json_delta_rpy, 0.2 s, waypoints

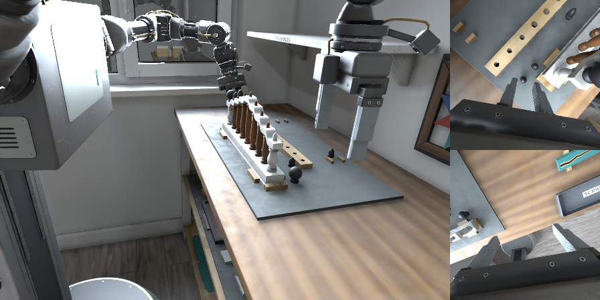R 577 -247 1035, 0 0 -100, 0 -100 0, 110. L 525 498 871, 24 -28 -93, -76 -65 0, 32. Base. Camera 372 -642 1187, 9 91 -41, 100 -8 3

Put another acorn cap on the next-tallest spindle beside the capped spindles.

{"right": {"position": {"x": -0.2, "y": -0.2, "z": -0.3}}, "left": {"position": {"x": 0.1, "y": 0.3, "z": -15.8}, "rotation": {"roll": 1.4, "pitch": 0.9, "yaw": -0.1}}}
